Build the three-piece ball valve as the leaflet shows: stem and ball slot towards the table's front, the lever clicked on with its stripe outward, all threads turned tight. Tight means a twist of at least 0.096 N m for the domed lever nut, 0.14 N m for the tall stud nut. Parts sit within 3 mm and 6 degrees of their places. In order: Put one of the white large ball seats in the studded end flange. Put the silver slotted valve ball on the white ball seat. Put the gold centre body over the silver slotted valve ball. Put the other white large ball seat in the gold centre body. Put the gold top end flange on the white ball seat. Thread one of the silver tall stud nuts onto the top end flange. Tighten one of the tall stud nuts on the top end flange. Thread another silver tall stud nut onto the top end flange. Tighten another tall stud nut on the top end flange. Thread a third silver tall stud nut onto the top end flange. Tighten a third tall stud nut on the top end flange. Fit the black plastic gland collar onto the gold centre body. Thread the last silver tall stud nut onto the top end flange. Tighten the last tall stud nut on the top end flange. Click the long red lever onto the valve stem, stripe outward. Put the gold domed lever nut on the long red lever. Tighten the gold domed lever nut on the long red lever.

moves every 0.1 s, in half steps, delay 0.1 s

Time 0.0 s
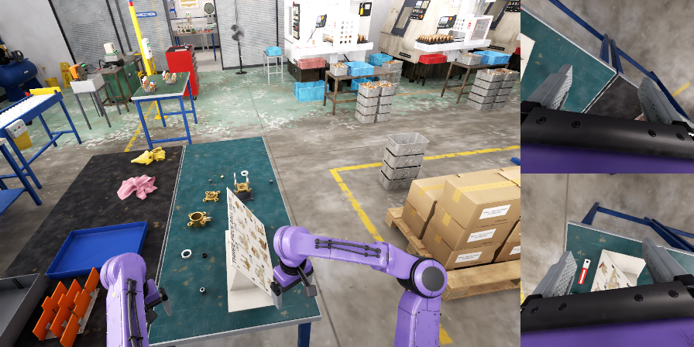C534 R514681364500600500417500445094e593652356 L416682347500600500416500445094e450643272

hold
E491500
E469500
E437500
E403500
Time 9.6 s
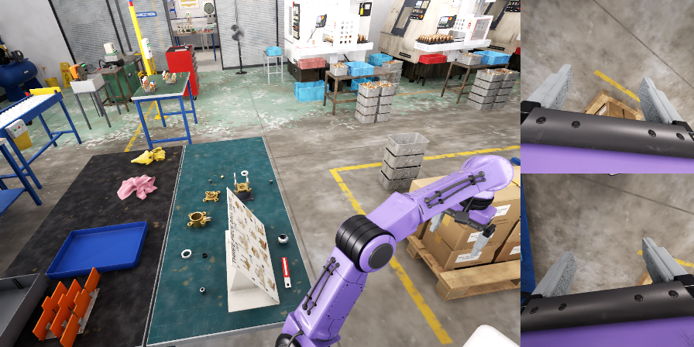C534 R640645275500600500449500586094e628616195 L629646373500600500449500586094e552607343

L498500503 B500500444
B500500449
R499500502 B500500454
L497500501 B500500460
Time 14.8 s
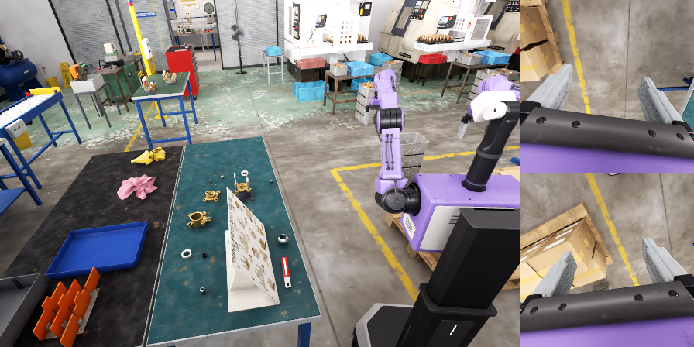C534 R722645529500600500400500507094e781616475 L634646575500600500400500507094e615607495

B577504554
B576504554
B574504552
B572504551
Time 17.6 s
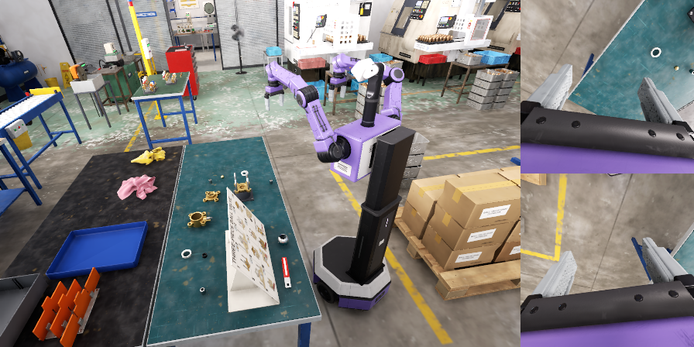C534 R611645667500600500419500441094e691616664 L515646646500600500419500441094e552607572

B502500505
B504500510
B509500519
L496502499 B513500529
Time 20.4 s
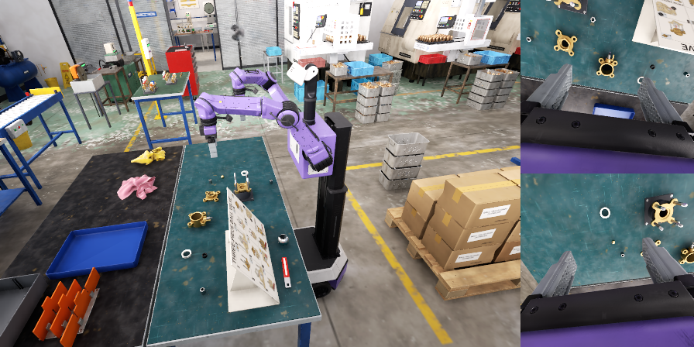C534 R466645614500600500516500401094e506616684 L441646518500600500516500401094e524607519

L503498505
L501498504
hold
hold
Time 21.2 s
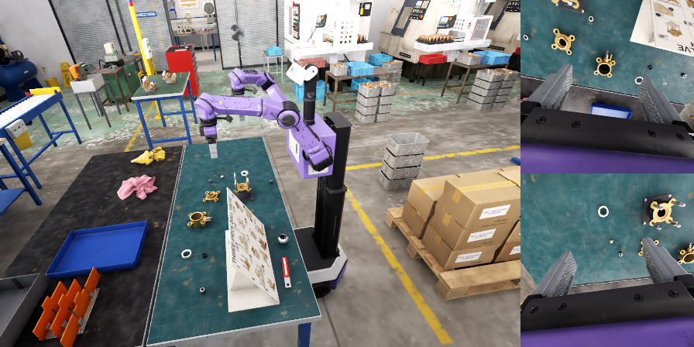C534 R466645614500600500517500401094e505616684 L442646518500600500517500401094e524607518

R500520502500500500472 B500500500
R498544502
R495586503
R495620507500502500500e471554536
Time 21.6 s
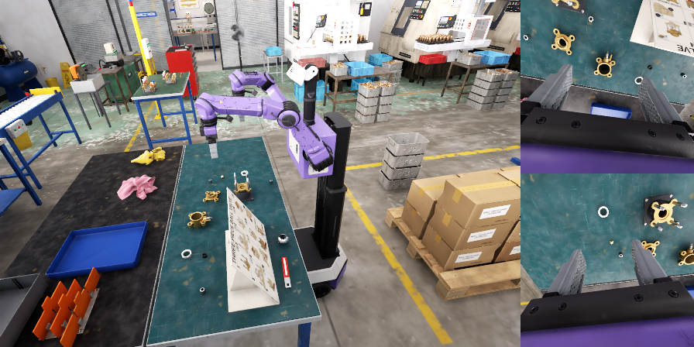C534 R466651614500600500517500401066e504618686 L442646518500600500517500401094e524607518

R495646507e466566541
R494656509e465572538
R494658509e467572535
R495660507500502500500e470570531
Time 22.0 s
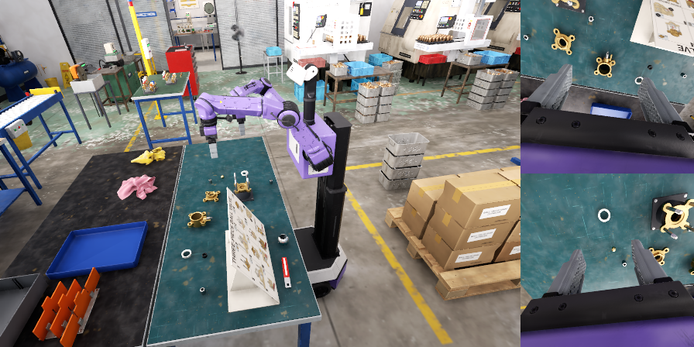C534 R465675615500600500516500401066e498629692 L442646518500600500517500401094e524607518

R495660507e470570523
R495662507e472568519
R495660507498502502500e473568514
R495660507e474568510
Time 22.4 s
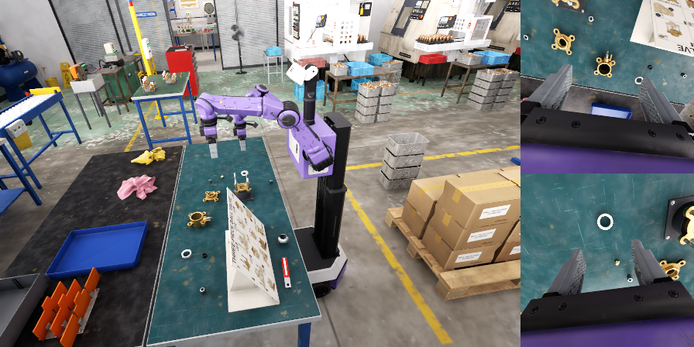C534 R464701617500600500515500401066e493640695 L442646518500600500517500401094e524607518

R495658507e475566506
R497654508500502500500e474564499
R497628508
R497596506
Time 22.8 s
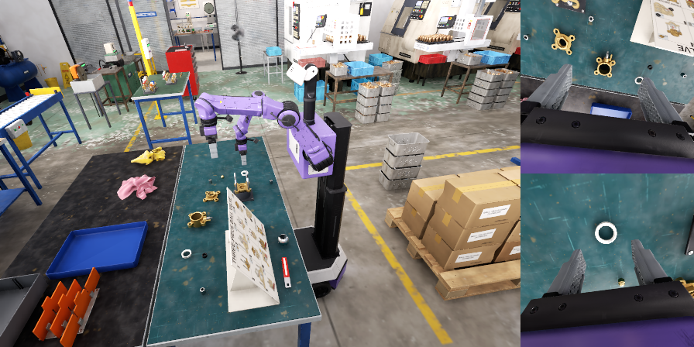C534 R463726618501600500514500401066e489650695 L442646518500600500517500401094e524607518

R497556504
R498526502
hold
hold
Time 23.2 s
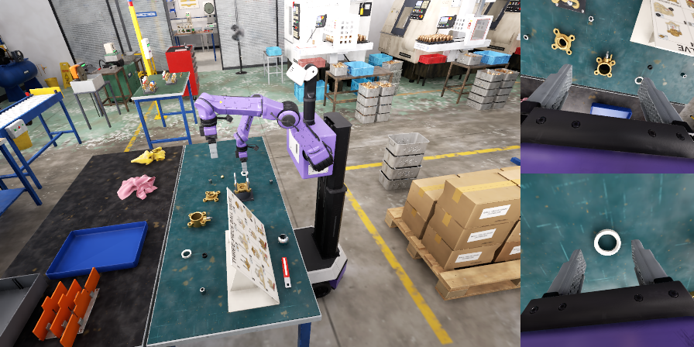C534 R463733618500600500514500401066e488653694 L442646518500600500517500401094e524607518

hold
R498518500
R498534500
R498546500
R500546500
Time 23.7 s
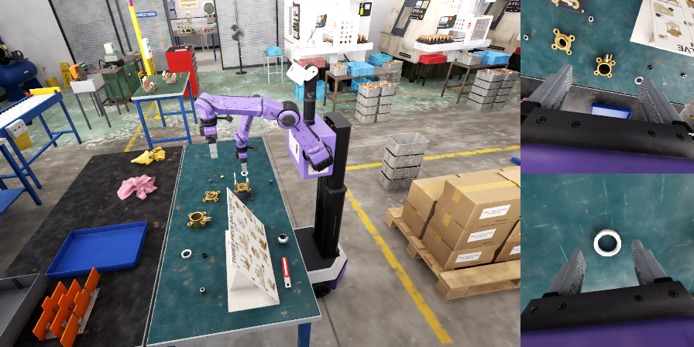C534 R463736618500600500514500401066e487654693 L442646518500600500517500401094e524607518

R500536500
R500524500e496514499
R500512500e499512504
R500504500500502502460
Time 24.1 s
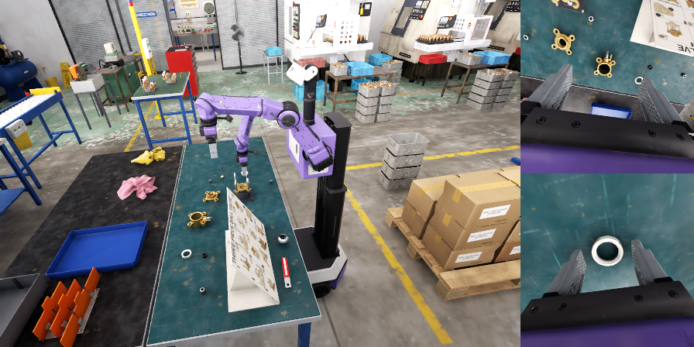C534 R463742618500600500514500401066e486656693 L442646518500600500517500401094e524607518

R500502500500500502460
R500502500500500500460
R500502498500500500460
R500502498500500500490
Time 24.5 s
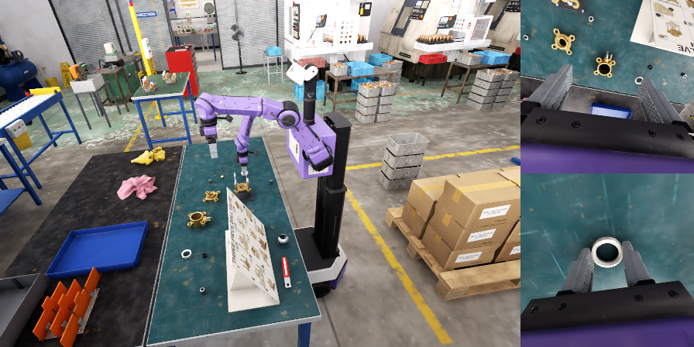C534 R463742618500600500514500401043e486657693 L442646518500600500517500401094e524607518

R500502500500500500490
R500502500500500500490
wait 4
R500488500 L514516492500496500481
R500470498 L529534483500492500500
R500440488500502500500 L557566467500484500500
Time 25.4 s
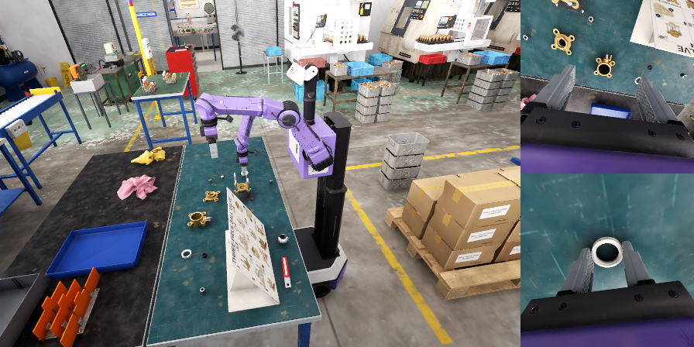C534 R462741618500600500514500401043e486656693 L443648517500600500518500402075e526606518

R501414472e500460488 L579590457500476500500
R501392449500504500500e491448468 L597608446500470500500
R502384431500506500500e486440453 L601612445500470500500
R500394431500506500500e487440449 L590600451500474498500e575486454
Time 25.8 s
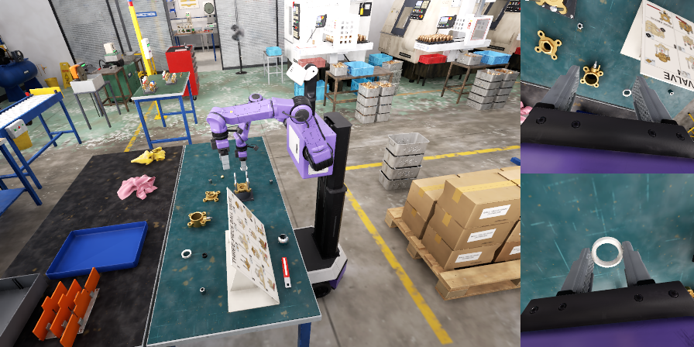C534 R462725612499600500512500401042e485649690 L457663510500600500533500405075e540600514

R500414441500506500500e488450453 L574582460500478498500e561512397
R500430451500506498500 L560566470500482498500e552538357
R500436453 L554560473500484500500e546558342
R499432437500506500500 L565572465500478500500e551594326
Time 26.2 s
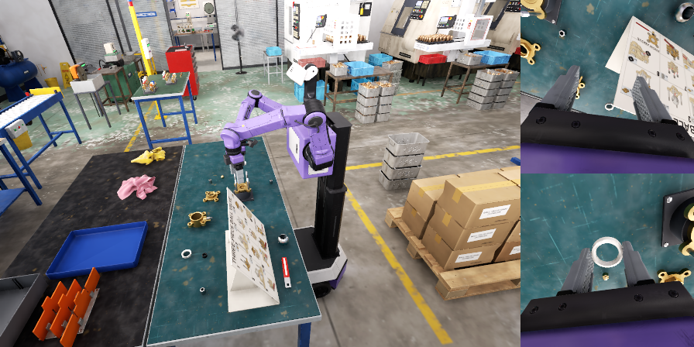C534 R462712603500600500508500400042e484641682 L468676504501600500543500410075e549604496

R498424416500508500500 L583590456500472500500e562638310
R496430394500512500500 L596602450500466500500e568686309
R494442375500514500500 L600606449500464502500e573728330
R497462367500516500500 L598604450500464502500e570760368
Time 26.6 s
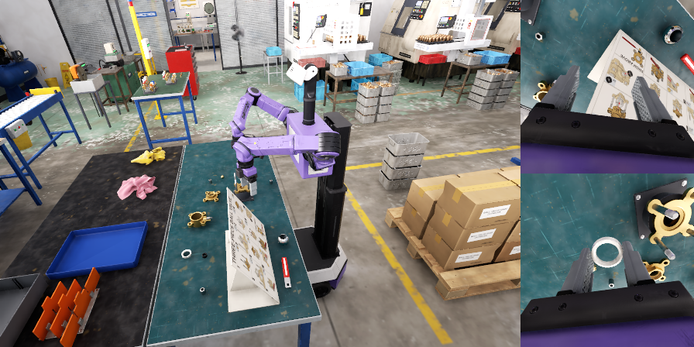C534 R462701588500600501503501400042e481633668 L482691496500600500557500418075e560629466

R499476370498518502500 L595602454500464500500
R503492377498518502500 L593600457498464500500e567788463
R511516394498518502500 L597604456498462500500e588756509
R515538415498516500500 L606610450498460500500e616698547
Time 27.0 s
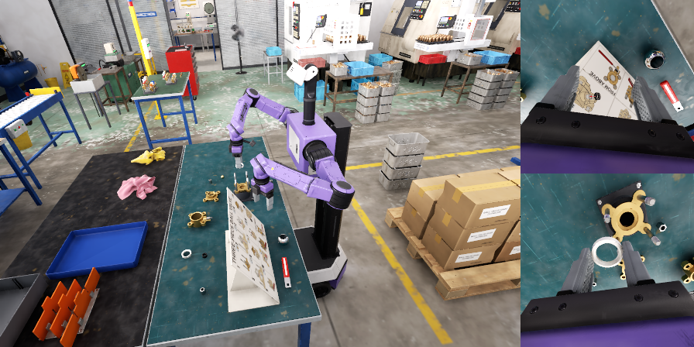C534 R462699567500600501493501400042e480630648 L497707489499600501572502431075e571675455

R513560448 L616614443498454498500e644644572
R508568475 L615606445497456495500
R503562494 L597586458497462493500
R500546502 L572562472497472493500e583538561
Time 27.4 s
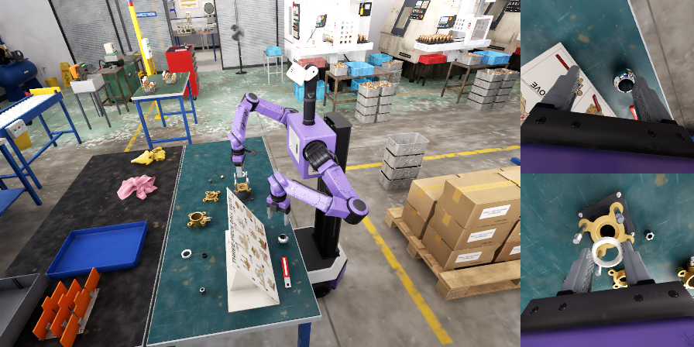C534 R464708561500600500488500401042e478634641 L514724481498600501587502451075e593697468

R497526504 L542536483e549512533
R498514502
hold
hold
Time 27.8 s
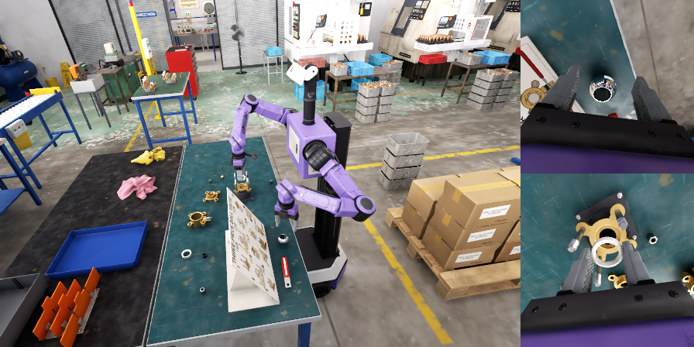C534 R464712561500600500488500401042e477635641 L519729479500600500590500457075e599699472

L500500500500500500500
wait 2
R500506500
R500516500e494512499
R500534500e490520498
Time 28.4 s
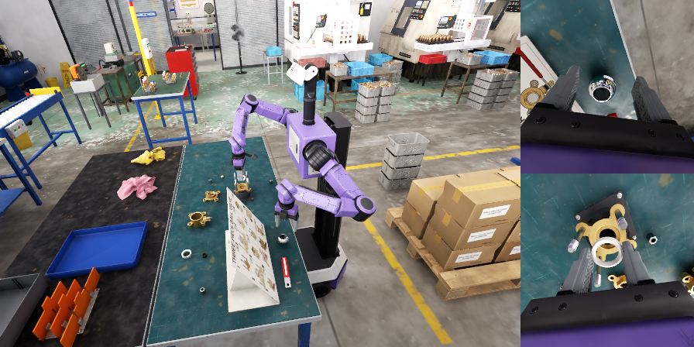C534 R464712561500600500488500401042e477636641 L519729479500600500590500457075e599699472

R498548500e489528496
R498558502e489528494
R498558500e489528492
R498548500e491524494
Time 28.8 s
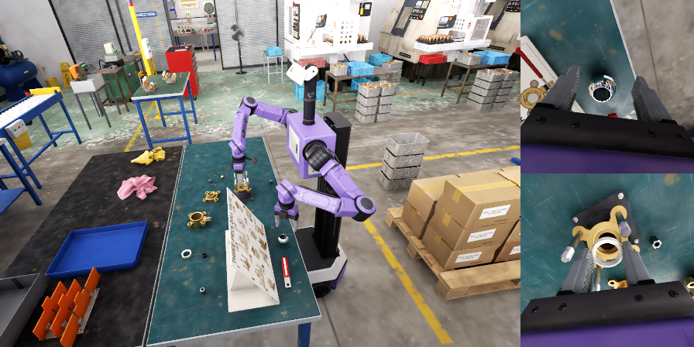C534 R463720561500600500488500401042e475640640 L519729479500600500590500457075e599699472

R500536500
R500524500
R500514500
hold
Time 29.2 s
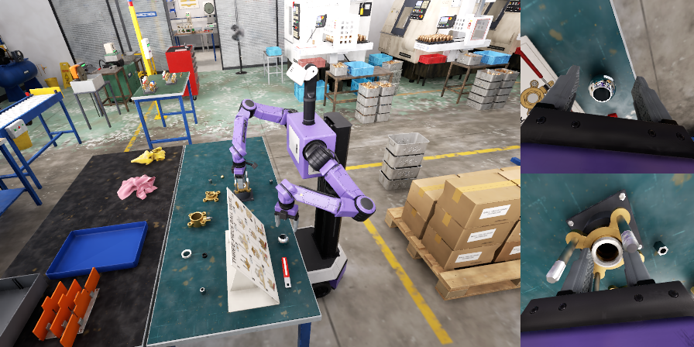C534 R463726561500600500488500401042e475643639 L519729479500600500590500457075e599699472

hold
hold
L498502498508492503500
L497506491517482507500e514510515
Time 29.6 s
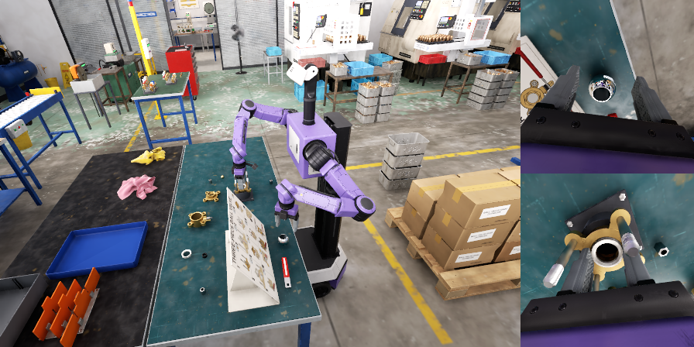C534 R463726561500600500488500401042e475643639 L519729479500600500590500457075e599699472

L497510483532466512500e524516527
L496514477546452514500e526526535
L495514473556442514500e522532538
L493514470563438513500e519520530
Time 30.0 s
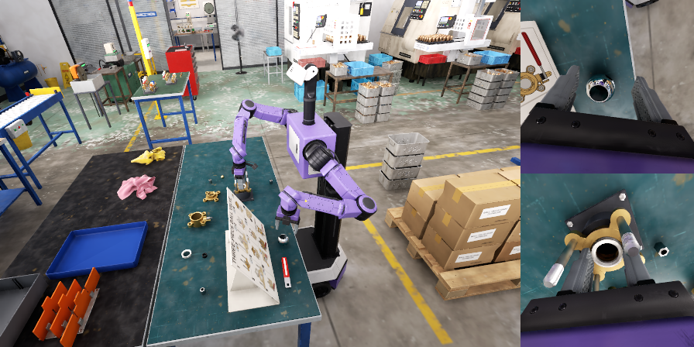C534 R463726561500600500488500401042e475643639 L519731475491597521597514480075e603702477

L491512468566440508500e518502515
L492512464568440504500e511492504
L497508457569442498500e505490497
L500508451568446494500e497490491
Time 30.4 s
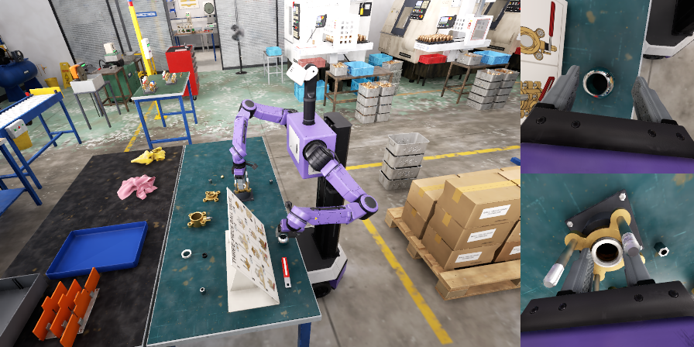C534 R463726561500600500488500401042e475643639 L517733470476583550597516520075e605702479

L502508456560454492500e494492489
L498514467550464493500e492494488
L492520490534476494500e492504497
L488526512
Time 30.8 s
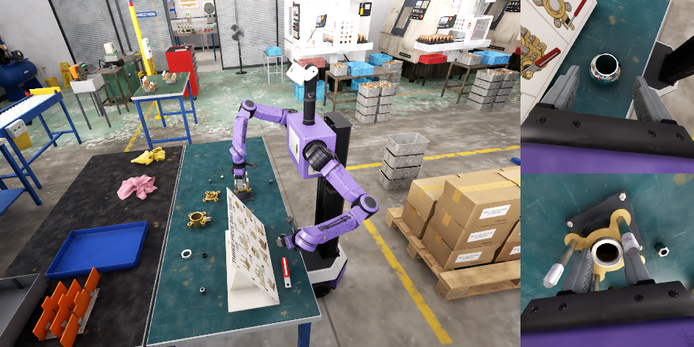C534 R463726561500600500488500401042e475643639 L517735464466566567590502544075e604701477

L483530527
L484530532e501510508
L485526528500500500500e504502503
L490518521e504494499
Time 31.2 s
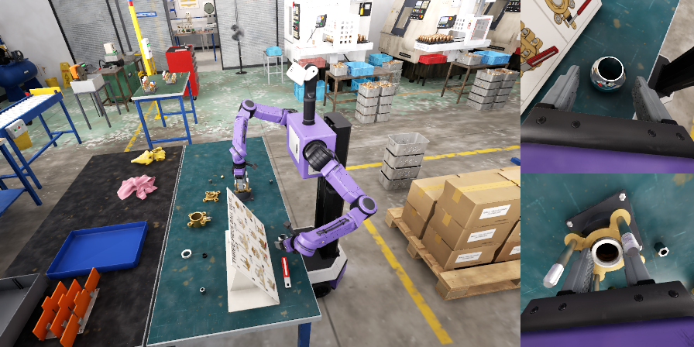C534 R463726561500600500488500401042e475643639 L515739468465564568589500546075e603703478

Le504494499
R500502500500502500513 L497504506500500500460
L500502502500500500460
L500502502500500500460
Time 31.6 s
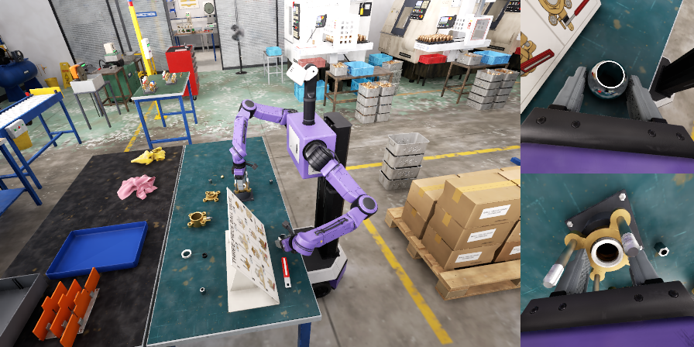C534 R463726561500600500488500401055e475643639 L514741470465564568589500545051e604702478

L500502502500500500490
L500502502500500500490
L500502502500500500490
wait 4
R500484502 L500488502
R500466502 L498468502
R500434500e510470512 L491434506493500503500e509482495
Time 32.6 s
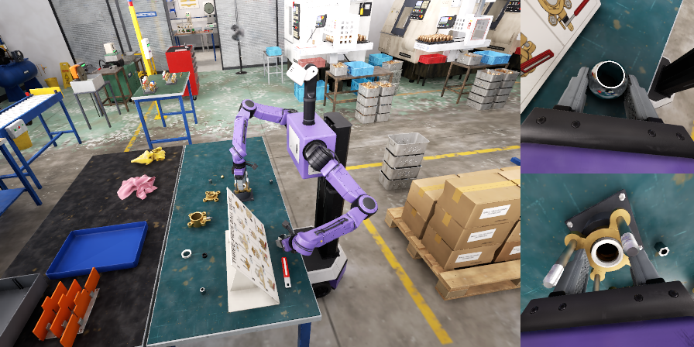C534 R463725561500600500487500401055e475642639 L514739470465565568589500546051e604702478

R502408500e516460513 L483404515486500508500e509478494
R502390502e520452514 L471376525476500512500e506480491
R503384507e524448516 L459364535469502513500e497478483
R512390526500498500500e525448533 L447364548469502515500e484478475
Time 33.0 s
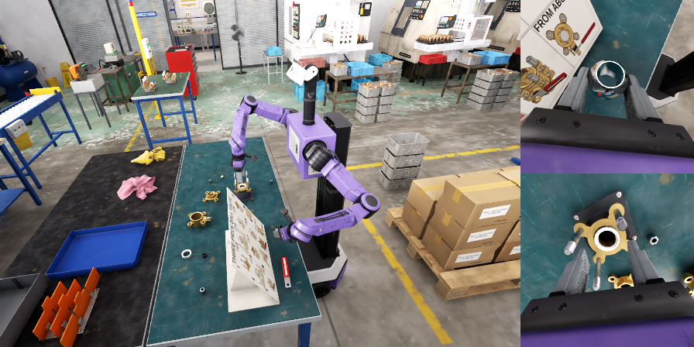C534 R463709561500600500487500401055e478635642 L510722473462570560589509545051e605698476

R522404549e525450555 L439374560475504516500e471478467
R538424584e527454588 L427392579487504518500e460480461
R550436610502496500500e533460611 L421408594495506517500e449480456
R559440626e541466627 L412424610505506517500e439476455
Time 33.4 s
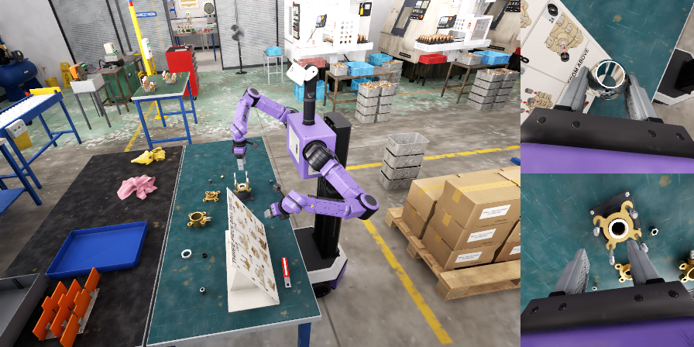C534 R468695571499600499488499401055e482627654 L499704484457573553588522541051e599694470

R564440631502496498500e550472631 L406434619513506517500e431470451
R566444631e558482632 L403442625517506517500e425460450
R570452632502496498500e564494631 L403446625519506518500e421446452
R572468631e568510632 L405450623515506517500e417428455
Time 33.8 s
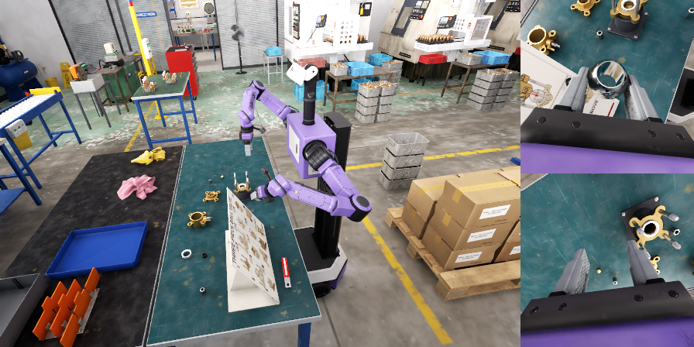C534 R478685592499600499490499400055e491624675 L483694503454565560588526540051e587688462

R573484629502496498500e569524626 L410454620510504514500
R562498608e559530604 L419462614503504509500
R549504582 L428470609493504505500
R528504548 L438480601484504497500
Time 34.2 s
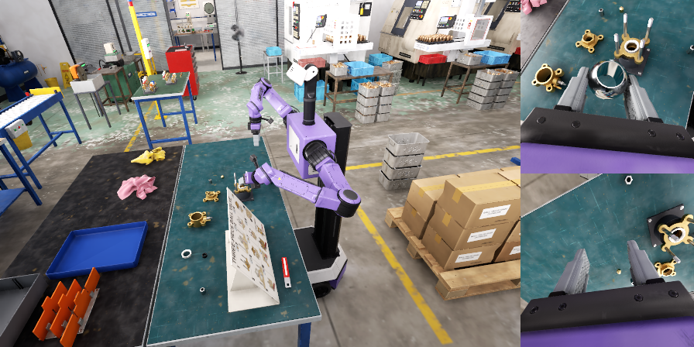C534 R488683610499600499492499400055e501628693 L470688523452561563588530538051e572671455

R515504521 L445490594477502494500
R505502507500500498500 L456498588468502486500
L465506583458502483500
L476512577448502475500
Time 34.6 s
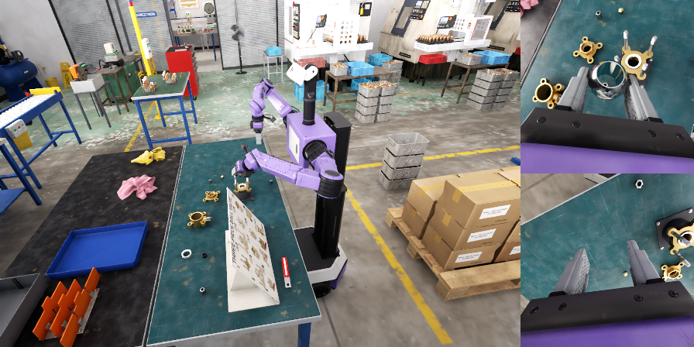C534 R490684612500600500492500400055e503629696 L462687537458574553590529531051e553646459

L488518571438500471500
L497522564431500465500e390338653
L504526558426500461500e403344694
L509526554422500458500e417362731
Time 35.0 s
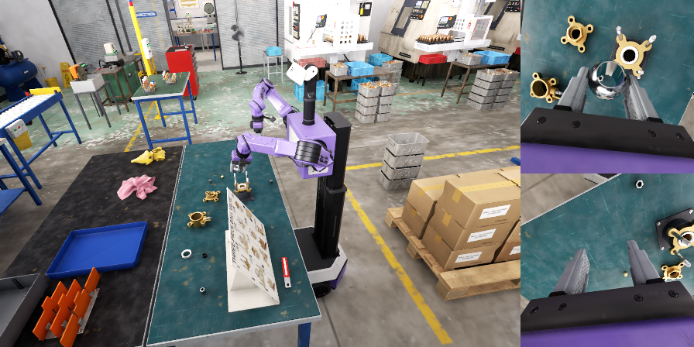C534 R490684613500600500492500400055e503629696 L461691548474594522595521521051e535620480

L511526551420502458500e431396754
L512528549426502461500e443438752
L510532546435502464500e453478731
L508546536452502473500e465506679
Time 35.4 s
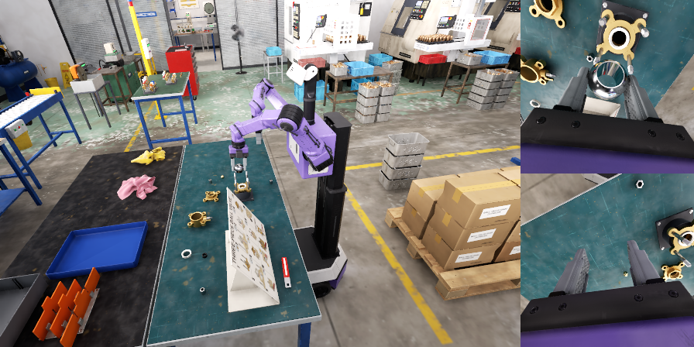C534 R490684613500600500492500400055e503629696 L463696556497598481599506515051e524607520

L506560521470502485500
L505574509485500493500
L502578500
L502568500
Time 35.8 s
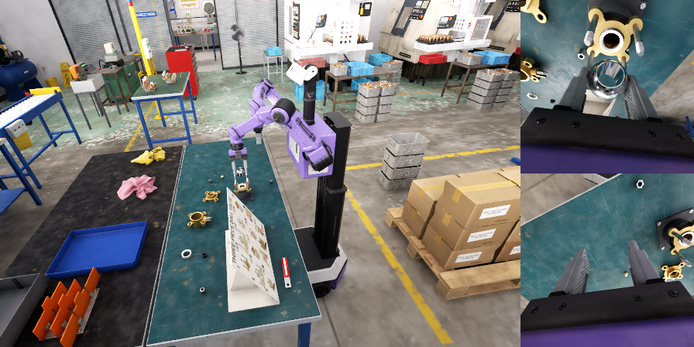C534 R490684613500600500492500400055e503629696 L463707559504595468599500514051e519610536

L502550500
L502528502
L502512500
hold
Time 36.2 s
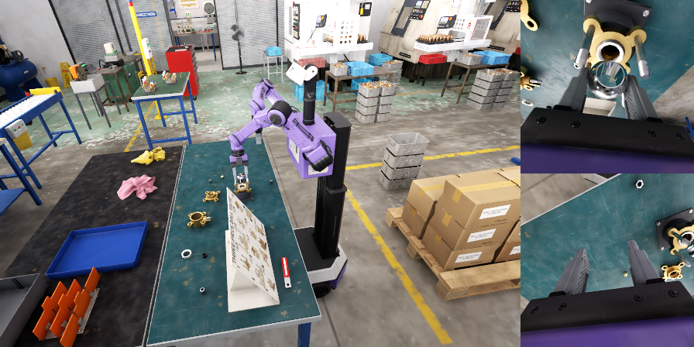C534 R490684613500600500492500400055e503629696 L463713559504595468599500514051e517612537

hold
hold
hold
L500506500
L500514500
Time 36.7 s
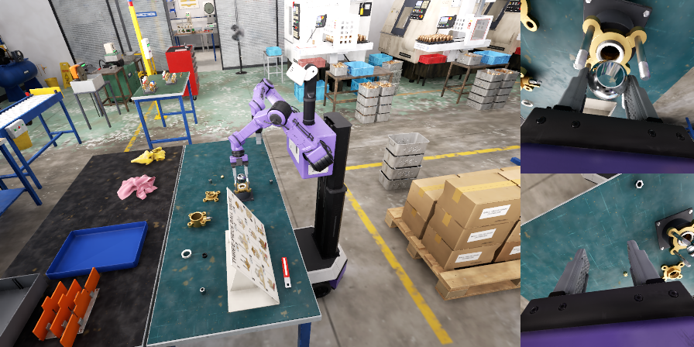C534 R490684613500600500492500400055e503629696 L463714559504595468599500514051e517613537

L500528500500502498500e484514501
L500534500e481518503
L500534502e481518503
L502530500e487514506
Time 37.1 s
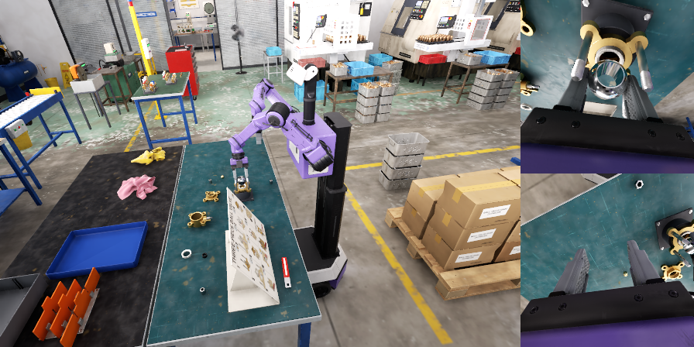C534 R490684613500600500492500400055e503629696 L463719559505595468599499513051e514615538

L502520500e491508505
L502512500e493506503
hold
hold
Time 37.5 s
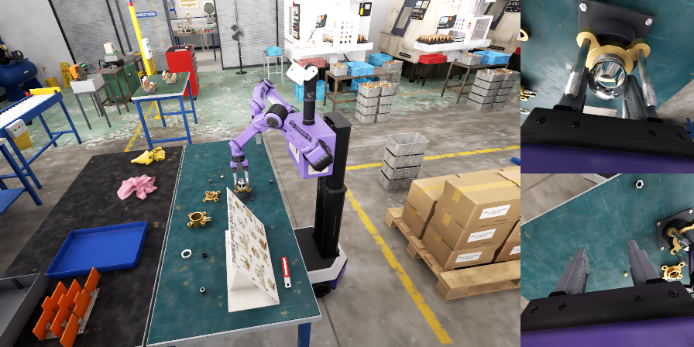C534 R490684613500600500492500400055e503629696 L463722559505595468599500513051e513616538

hold
hold
L500500500498500500511
hold
hold
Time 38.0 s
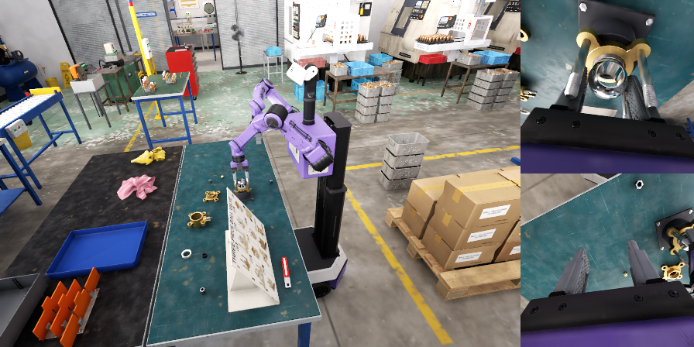C534 R490684613500600500492500400055e503629696 L463722559505595468599500513062e513616539

L502502500500500500500
L502502500506500501500
L502502502514500502500
L499504504528500505500
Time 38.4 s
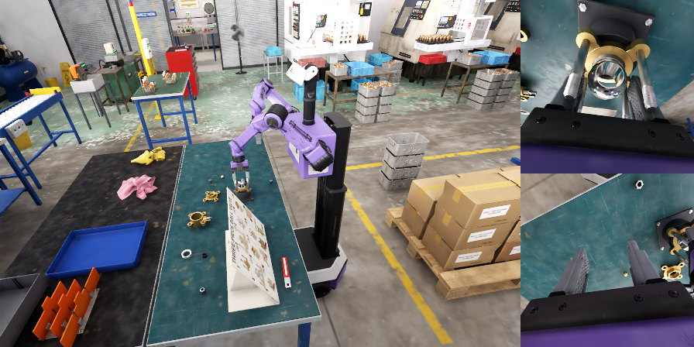C534 R490684613500600500492500400055e503629696 L463722559504595470599500513062e513616537

L499504506546500506500e511482425
L499506506561500509500
L499504506571500511500
L499504508567500510500
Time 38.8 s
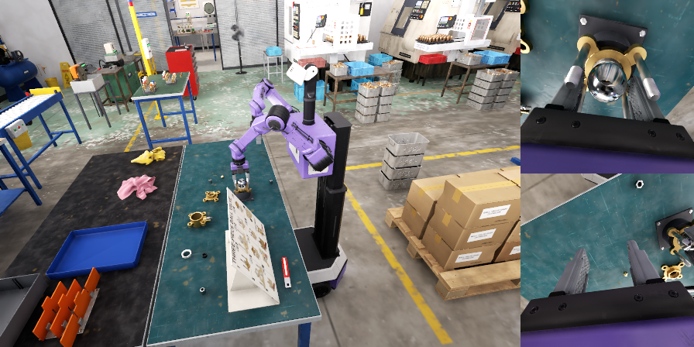C534 R490684613500600500492500400055e503629696 L463723560500600498599500513062e514614523

L499502506554500507500
L499500504536500504500
hold
L502500502508498501460
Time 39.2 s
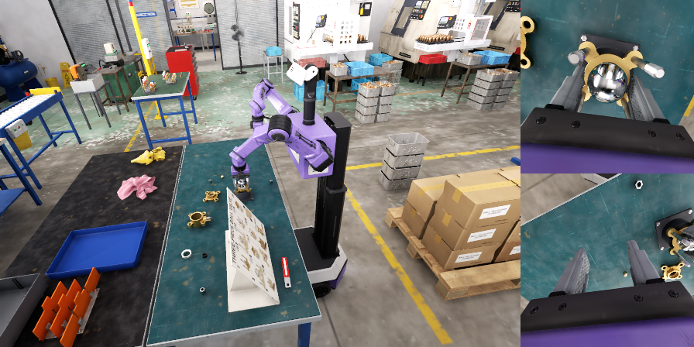C534 R490684613500600500492500400055e503629696 L463723561497597523599500513062e515617507

L500500502502500500460
L500500500500500500460
L500500500500500500490
L500498500498500500490
L500496500498500500490
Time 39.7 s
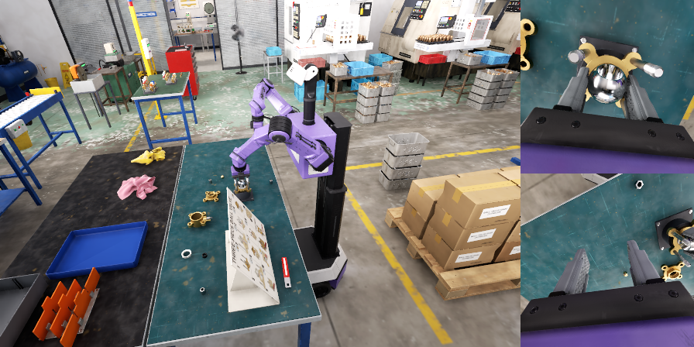C534 R490684613500600500492500400055e503629696 L463723561497597524599500513051e515617507

L500496500490500498500
L500496498478500498500
L500496498466500496500e497480575
L500496498458500495500
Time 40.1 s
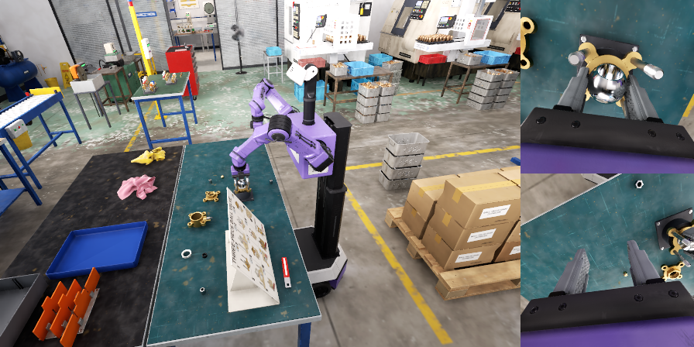C534 R490684613500600500492500400055e503629696 L463723561498598517599500513051e515615513

L500498498456500494500
L501498496456500494500
L501498496462500495500
L500500498474500497500
